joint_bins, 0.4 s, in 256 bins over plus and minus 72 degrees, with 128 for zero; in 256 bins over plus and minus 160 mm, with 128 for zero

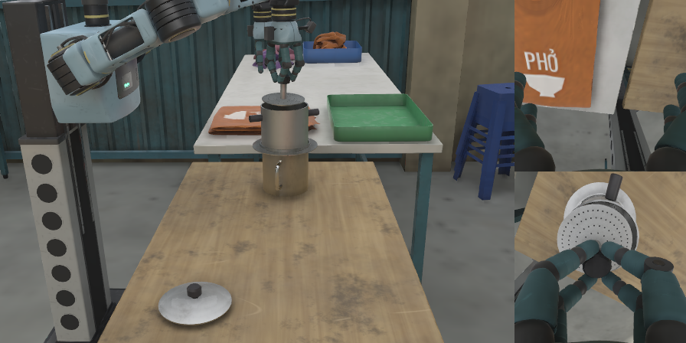R joints 117 17 -102 66 -65 98 -78, 538 -86 299, 0 0 -100, 58 -82 0, 1, tips 20 -9 131, 19 9 130, -19 9 130, -19 -11 131. L joints 120 51 -104 98 -72 97 -38, 475 237 269, 2 2 -100, 11 -99 -2, 112, tips 19 79 123, 19 -79 124, -19 -78 124, -19 78 124. Torso joints 622. Base. Camera 558 -1418 557, -7 93 -36, 100 6 -3

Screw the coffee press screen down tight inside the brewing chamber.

123 132 126 136 124 120 130 4 128 128 128 128 128 128 128 128 128 128 128 128 128 128 128 128 128 128 128 255 128 128 128 128 128 128 128 128 128 128 128 128 128 128 128 128
